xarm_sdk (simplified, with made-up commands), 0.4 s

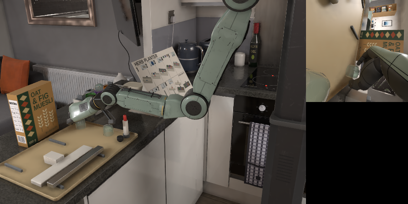R 750 100 41, 59 -49 -64, 64 77 0, 40, tips 20 16 149, 19 97 150, 8 53 89, -13 48 79. Base. Camera -173 976 603, 48 -80 -37, -86 -50 -4
arm.set_servo_cartesian([750.1, 100.1, 40.7, -179.8, 50.0, 140.5])
arm.set_gripper_position(297)
arm.move_thumb(19.6, 15.6, 148.7)
arm.move_index(19.4, 97.4, 149.7)
arm.move_middle(8.3, 52.6, 89.2)
arm.move_ring(-13.3, 48.3, 79.4)
base.move(0.0, 0.0, 0.0)

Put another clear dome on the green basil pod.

arm.set_servo_cartesian([752.5, 98.0, 33.8, -180.0, 50.1, 140.5])
arm.set_gripper_position(284)
arm.move_thumb(19.6, 17.6, 148.7)
arm.move_index(19.4, 95.4, 149.7)
arm.move_middle(7.5, 52.8, 88.4)
arm.move_ring(-13.4, 48.3, 79.5)
base.move(0.1, 0.0, 0.0)
